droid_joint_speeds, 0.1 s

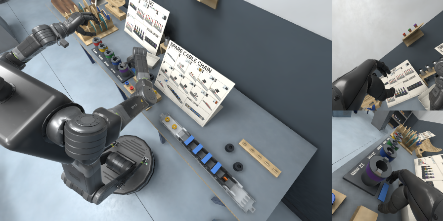R joints 51 -2 -50 53 55 -60 -34, 539 87 28, 0 0 -100, 37 93 0, 70, tips 15 4 124, 24 90 126, 6 90 125, -10 41 66, -21 39 60. L joints 28 57 -23 138 18 -54 50, 470 200 339, 68 -19 -71, -68 18 -71, 41, tips 15 -19 124, 24 -75 125, 6 -74 125, -10 -40 66, -22 -39 59. Torso joints 398. Base. Camera 6 -483 817, 39 25 -88, 48 -88 -3

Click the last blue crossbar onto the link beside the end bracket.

[0.01, 0.05, -0.16, -0.03, 0.12, 0.13, 0.00, 0.27, 0.000, 0.000, 0.000, 0.000, 0.000, 0.000, 0.000, 0.000, 0.000, 0.000, 0.000, 0.000, 0.000, 0.000, 0.000, -0.02, 0.00, 0.00, 0.00, -0.02, 0.01, 0.00, 0.57, 0.000, 0.000, 0.000, 0.000, 0.000, 0.000, 0.000, 0.000, 0.000, 0.000, 0.000, 0.000, 0.000, 0.000, 0.000, 0.005, 0.000, 0.000, 0.00]
